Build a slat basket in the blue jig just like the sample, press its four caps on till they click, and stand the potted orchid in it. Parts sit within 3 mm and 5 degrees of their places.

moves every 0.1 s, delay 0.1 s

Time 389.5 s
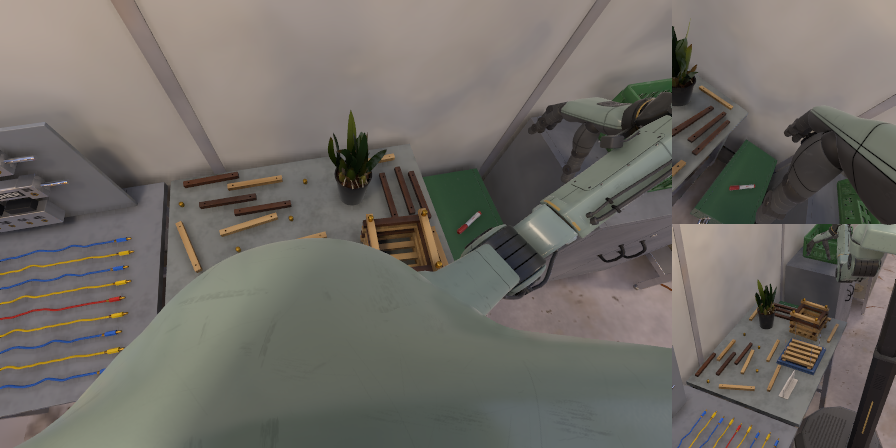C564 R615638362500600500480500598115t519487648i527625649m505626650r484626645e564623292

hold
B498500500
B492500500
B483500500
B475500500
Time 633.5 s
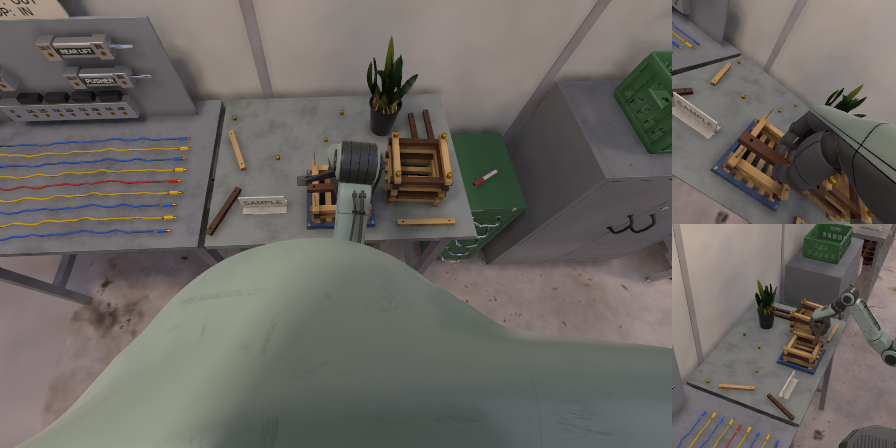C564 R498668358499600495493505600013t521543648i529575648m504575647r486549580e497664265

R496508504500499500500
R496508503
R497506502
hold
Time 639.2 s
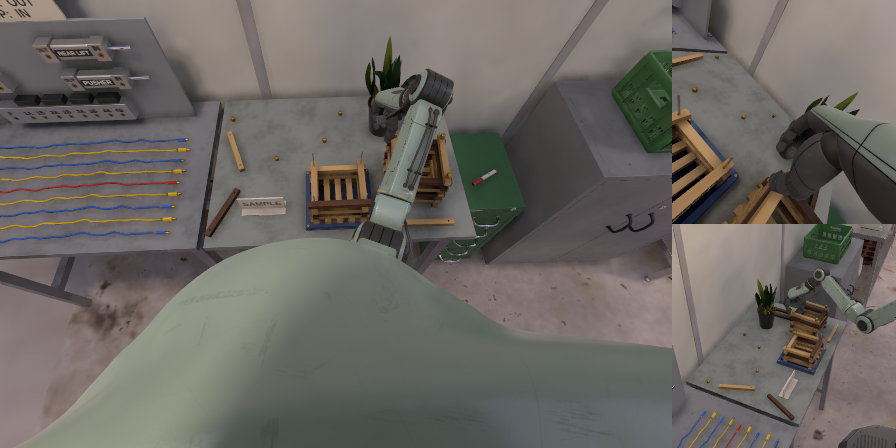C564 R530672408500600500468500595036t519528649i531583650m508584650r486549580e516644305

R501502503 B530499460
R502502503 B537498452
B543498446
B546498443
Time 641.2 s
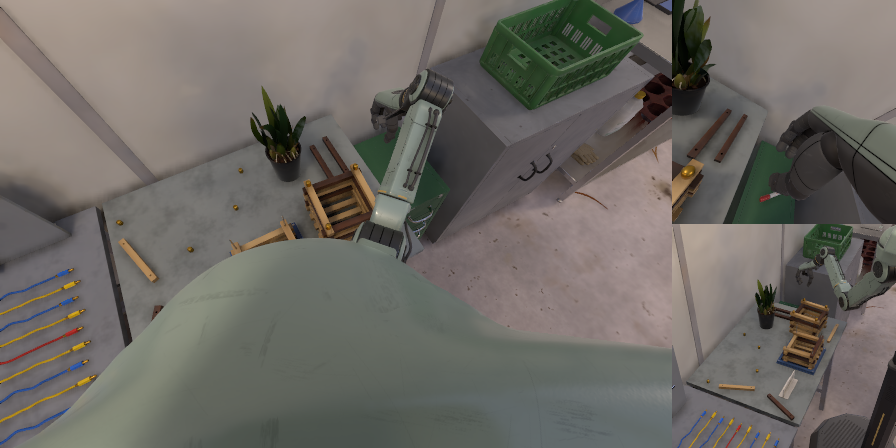C564 R530672407500600500468500595036t519528649i531583650m508584650r486549580e516644304

hold
R490511502500498500500
R478523503500497500500
R469532503500496500500
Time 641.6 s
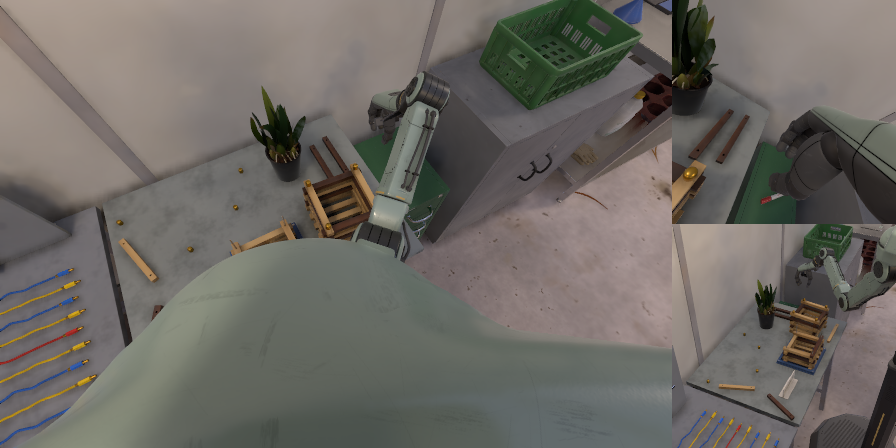C564 R528674408500600500467500594036t519528649i531583650m508584650r486549580e516645304

R464535503500494500500
R462539503500494500500
R464538504501494500500
R468535503501495500500
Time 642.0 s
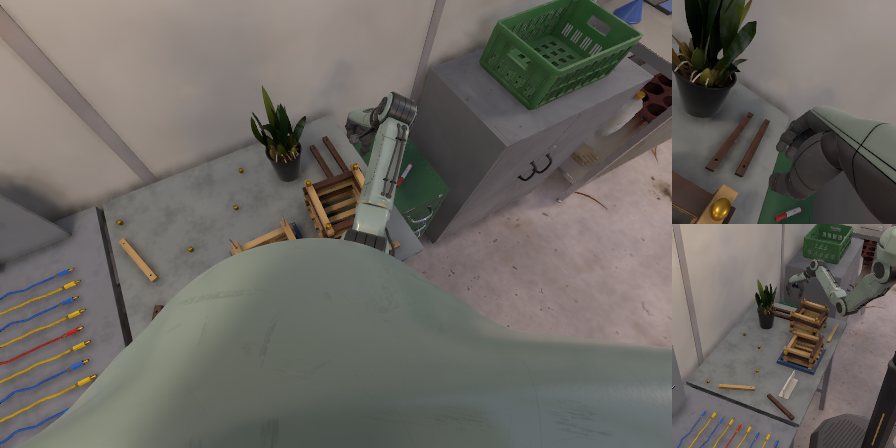C564 R512692409500600499459501591036t519528649i531583650m508584650r486549580e510647302

R473531503501496500500
R483524502501497500500
R493517500
R499508500
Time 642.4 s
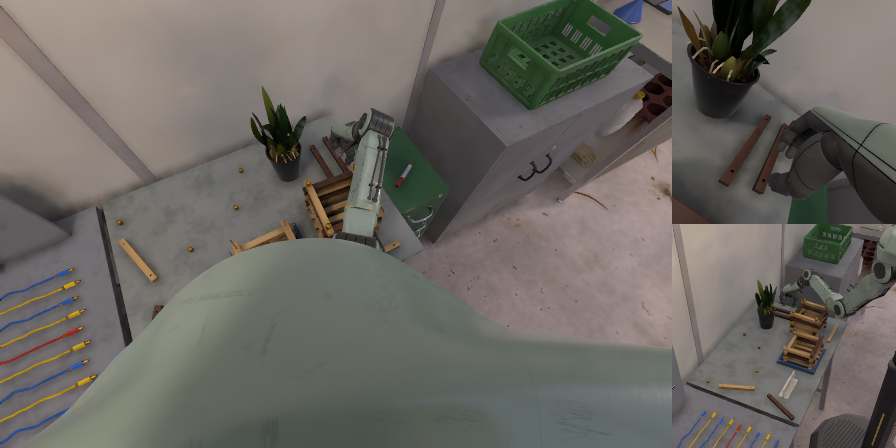C564 R502703410500600500454500589036t519528649i531583650m508584650r486549580e505649301

R500502500
hold
hold
R500500500
hold
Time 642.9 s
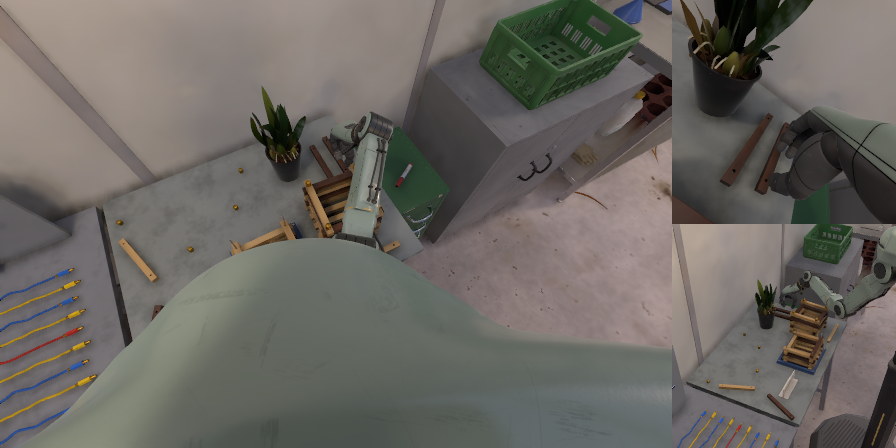C564 R502705410500600500454500589036t519528649i531583650m508584650r486549580e505649301

hold
hold
Rt500509500i498508501m498506500
Rt501513499
Rt501513498i498508500m498506500
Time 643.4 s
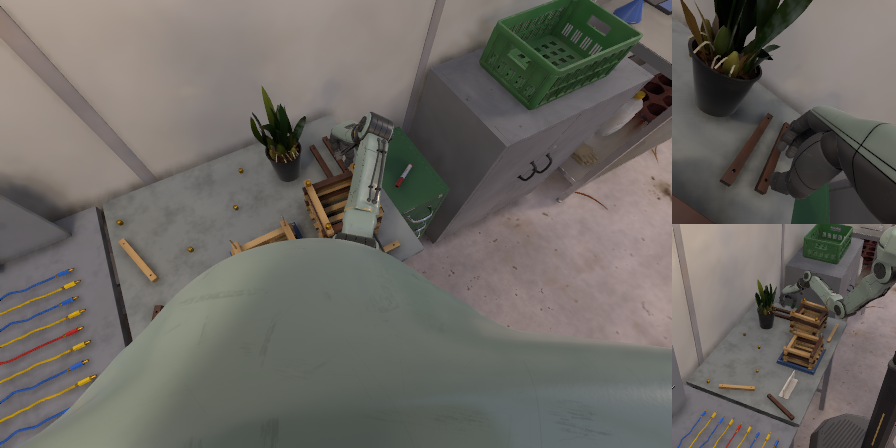C564 R502705410500600500454500589035t519532649i530587650m507586650r486549580e505649301

Rt502514498i498506500m499506501
Rt502513497i498506499m499506500
Rt502512498i499507500m499506500
Rt502512497i500507500m500506500
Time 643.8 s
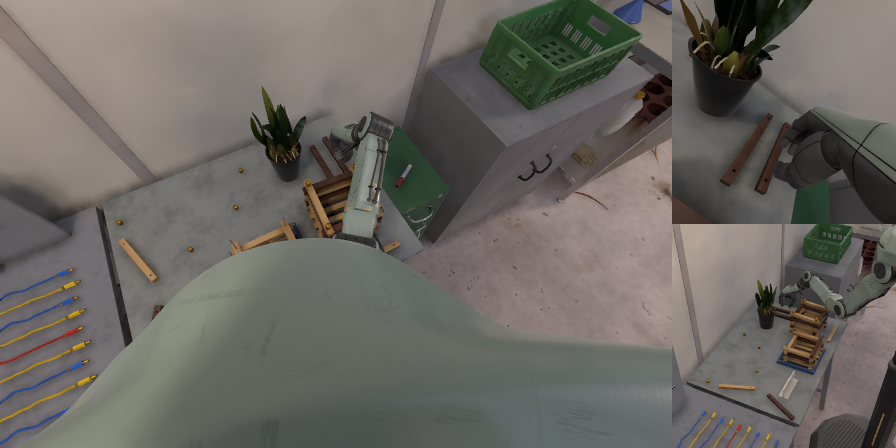C564 R502705410500600500454500589027t521547647i528595650m506593650r486549580e505649301

Rt502509498i500505500m500506500
Rt501506498m500505500
hold
hold
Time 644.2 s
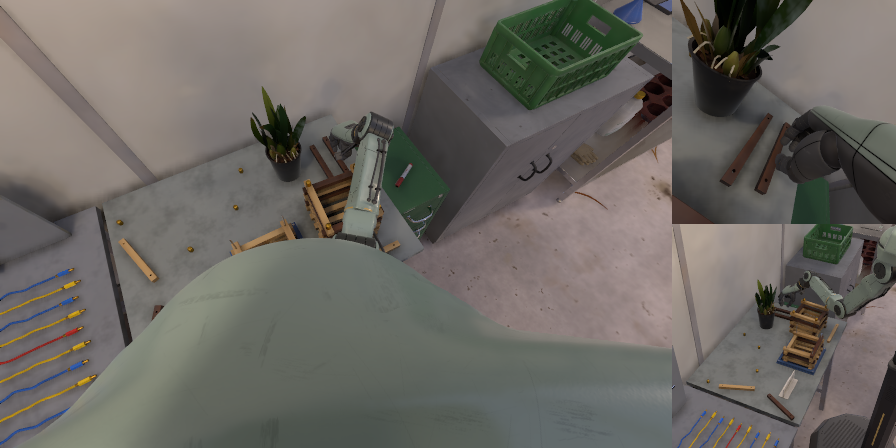C564 R502705410500600500454500589022t524560644i527602650m505601650r486549580e505649301

hold
R497509502500499500500
R495517504
R497518504500499500500
R501515502
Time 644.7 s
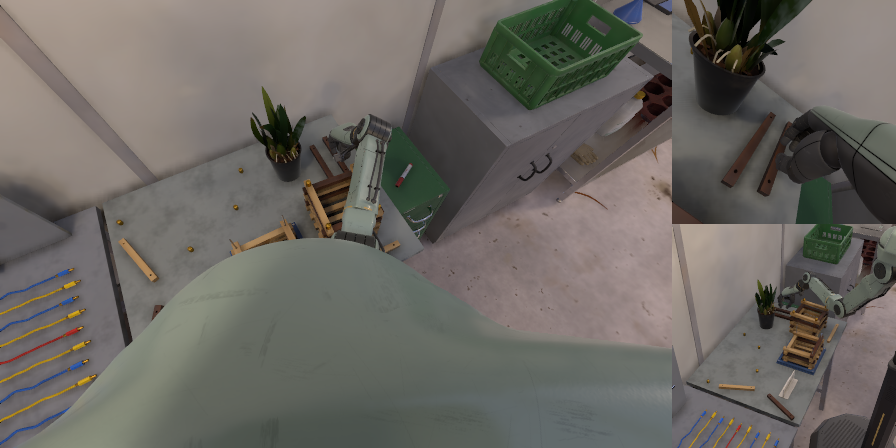C564 R501708411500600500453500588022t524560644i527602650m505601650r486549580e505648302

R509509499
R518503498
R523501498
R524501499i500499500
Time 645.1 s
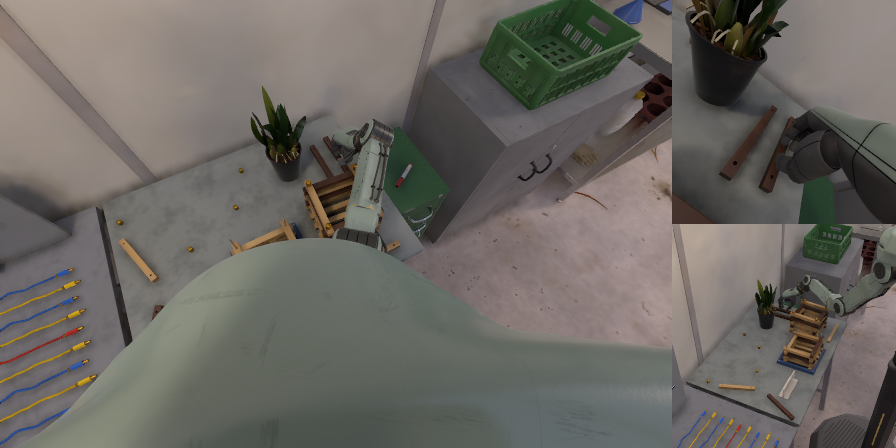C564 R504713411500600500452500588023t524560643i527602650m505602650r486549580e507647303

R522501499i500498500
R520500499
R512498499i499497500
R504495500i499498500
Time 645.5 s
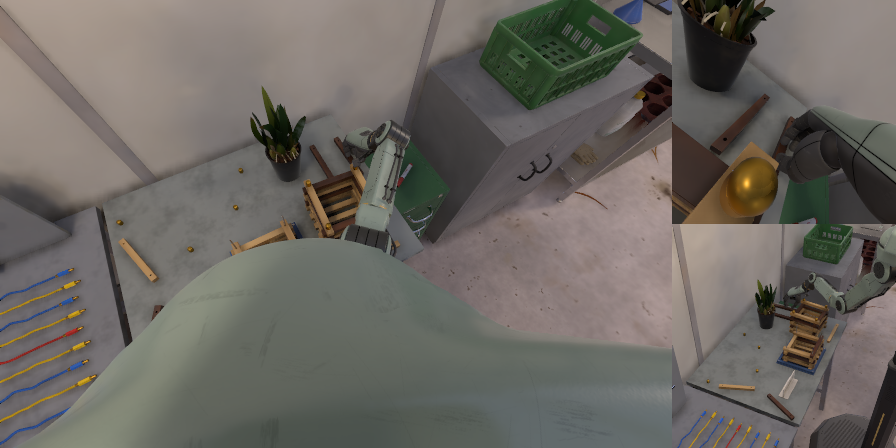C564 R514713411500600500452499588022t524560643i527601650m505602650r486549580e511646304

R499486500i500501500
R499480500
R500486500
R500495500
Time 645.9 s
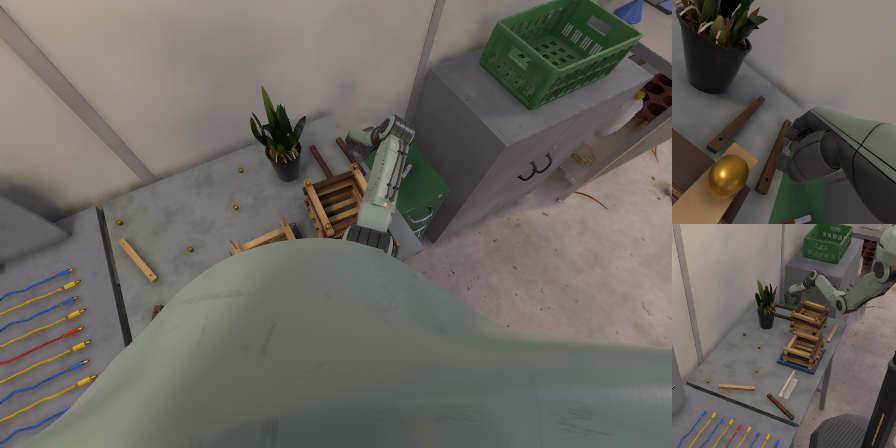C564 R515708411500600500452500588022t524560643i527601650m505602650r486549580e511646303

hold
hold
R498496503500507500500t497480505i504500500m503498500
R497492505500515500500t496468505i504496500m503495500
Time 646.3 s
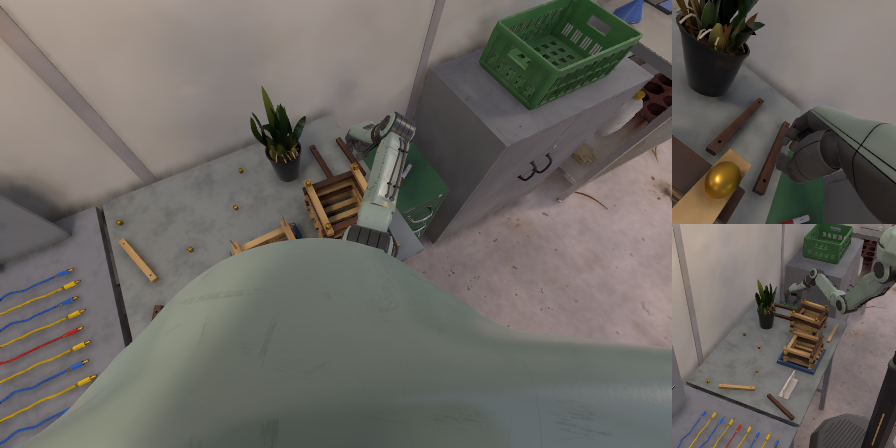C564 R515707411500600500452500588022t524560643i527601650m505602650r486549580e511646303

R496489507500521500500i503492500m503492500
R496486509500525500500i501490500m501490500
R496485510500526500500i500489500m500489500
R496486510500526499500i500489500m500494500
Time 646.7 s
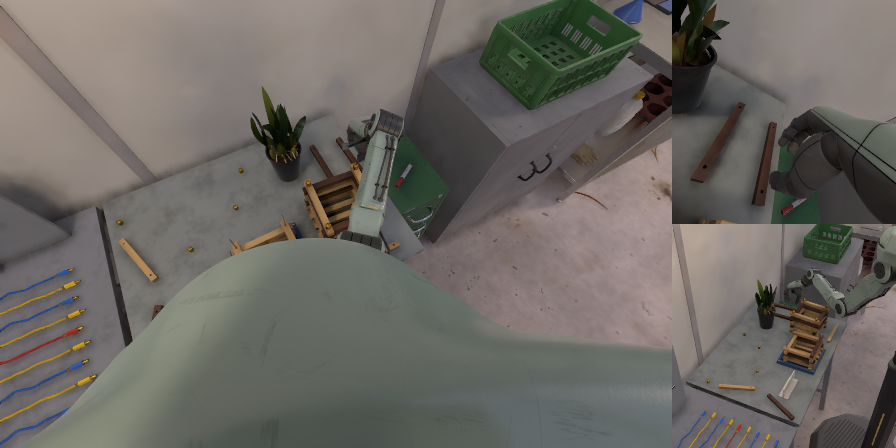C564 R513702414499600500481500598045t520530648i531594650m508594650r486549580e507648301

R496486510500526499500i500495500m500495500
R495485510500527499500i499500500m500499500r500500499
R495485510500527499500t500505499i499499499m500496499r500500498
R495487510500526499500t500499500i500498500m500498500r500500499
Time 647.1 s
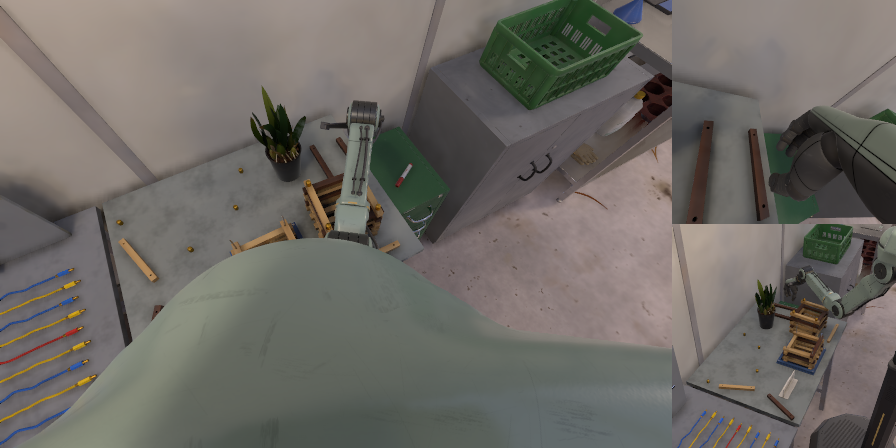C564 R512696418499600500521500598038t520528648i531586650m508586650r486549580e501648303

R496493508500525500500t500502500
R497498507500524500500t500506499i500496500m500496499r500500498
R498505505500521499500t500498500i500501500m500499500r500500501
R498509504500518499500t500497501i500501500
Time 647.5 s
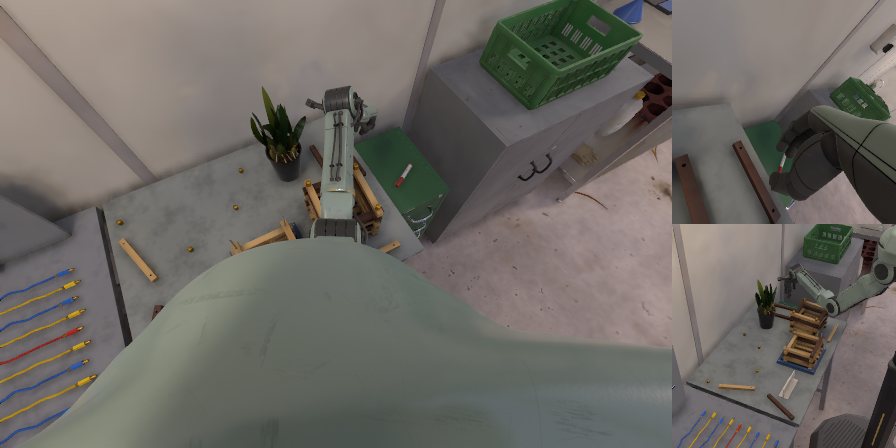C564 R510692422499600500557500582033t520531648i531583650m508584650r486549579e496644308

R499514502499517499500i500501500
R499516501499516500500
R499520501500515500500
R499522501500515499500
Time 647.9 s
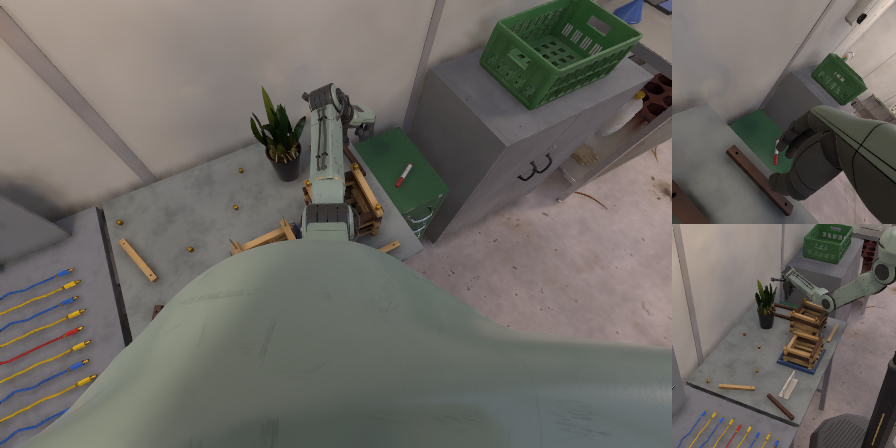C564 R510698423499600500577501564036t520528649i531584650m508583650r486549580e493639314

R499519500500513499500
R500514500500509500500
R500507500
R500501500
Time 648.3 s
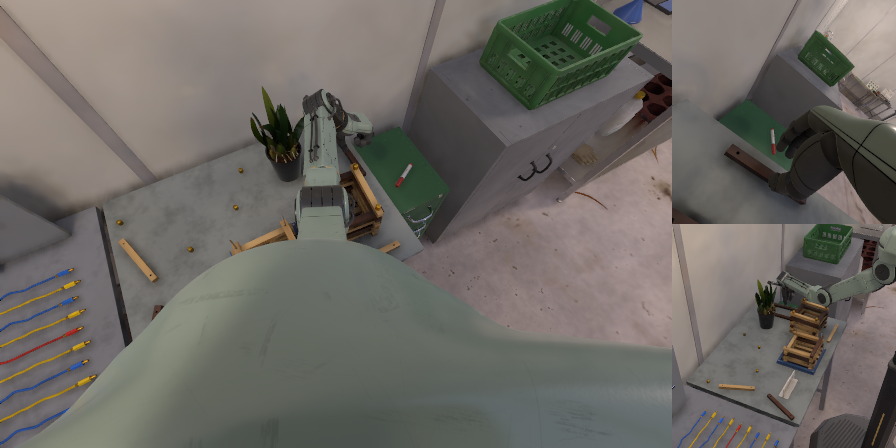C564 R509706423500600499588500548036t520528649i531584650m508583650r486549580e490633320

hold
hold
hold
hold
hold
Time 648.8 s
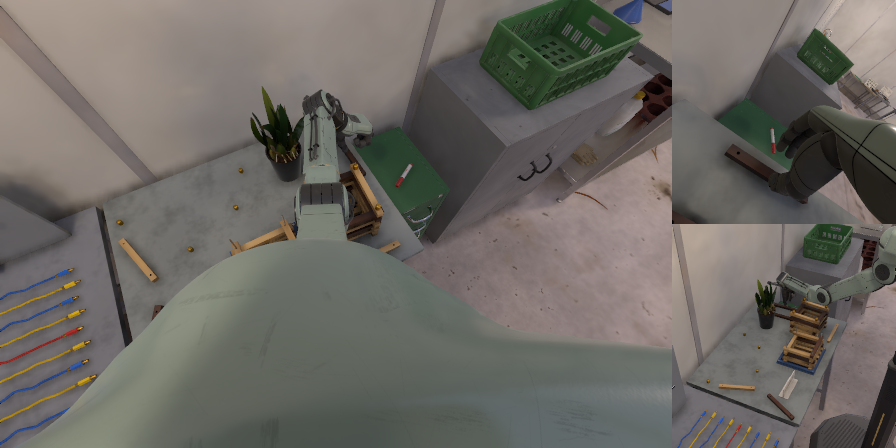C564 R509707423500600500588500548036t520528649i531584650m508583650r486549580e490633321

R497510499
R495519499500499500500
R496522500
R498519500501499500500
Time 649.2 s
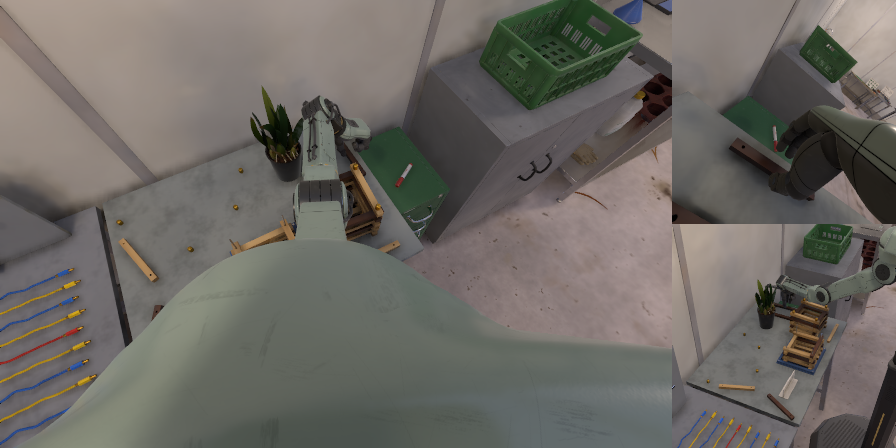C564 R508712423500600499587500549036t520528649i531584650m508583650r486549580e490632322

R499511499
R500503500
hold
hold
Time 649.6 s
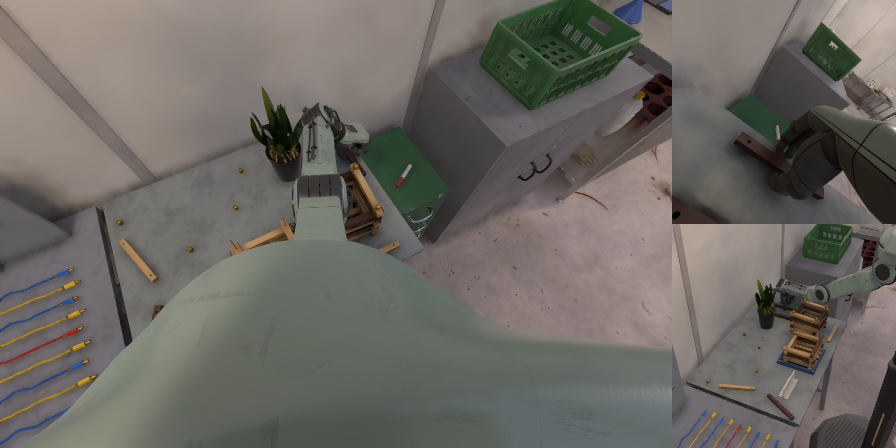C564 R508716423500600500587500549036t520528649i531584650m508583650r486549580e489630323

Rt501510500i497496501m498496501
Rt501514498i498492498m498492497
Rt501516497i499492498m498492497
Rt502516496i500492498m498492497
Rt502514497i500492498m499492497
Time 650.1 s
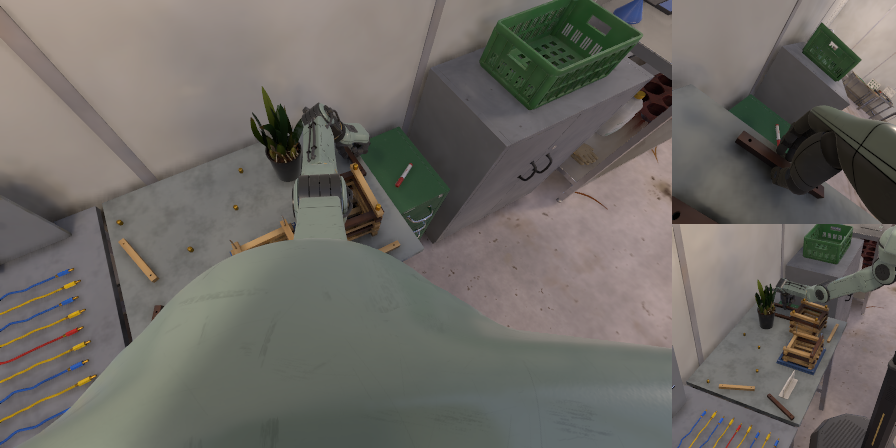C564 R508716423500600500587500549021t521538648i528578649m507578649r486549580e489630323

Rt501514496
Rt501516495i499492497m500492496
Rt500517494
hold
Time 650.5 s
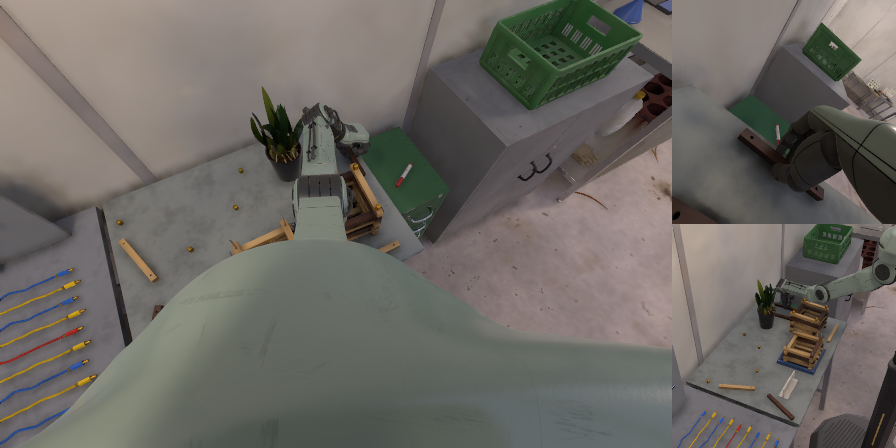C564 R508716423500600500587500549013t521543648i529576649m505574647r486549580e489630323

hold
R500486500t500516495
R500470500
R500459500
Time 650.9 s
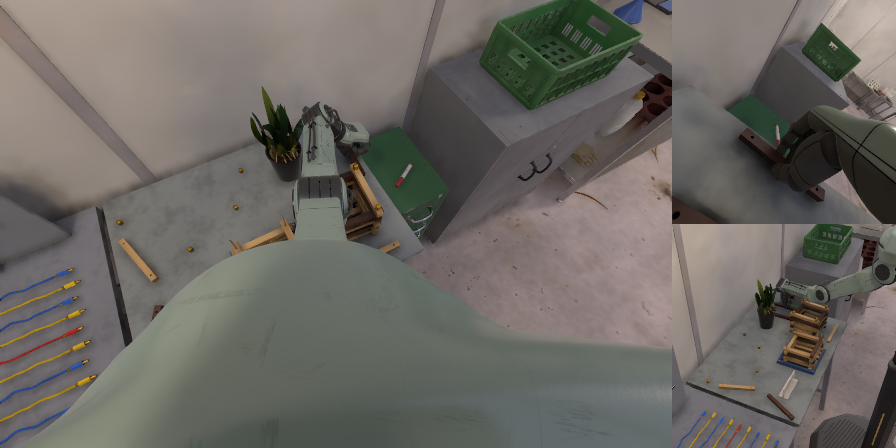C564 R508714423500600500587500549012t521543648i528576648m504574647r486549580e489631322

R500453500
R500449500
R499447500
R499448498
